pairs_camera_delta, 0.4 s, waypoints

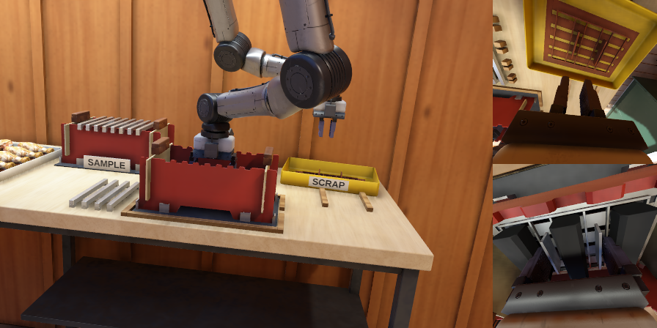R -86 30 1058, -7 97 25, 99 10 -9, 86. L 251 -98 1311, -7 97 25, 99 9 -9, 22. Base. Camera 1219, 7 -97 -25

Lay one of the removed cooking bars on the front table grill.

R: position x=+1 y=-11 z=-3 rotation rx=+0.0 ry=+0.1 rz=-0.2 grip=-4 | L: position x=+0 y=+0 z=+0 | base forward=+0 left=+0 turn_left=+0.0
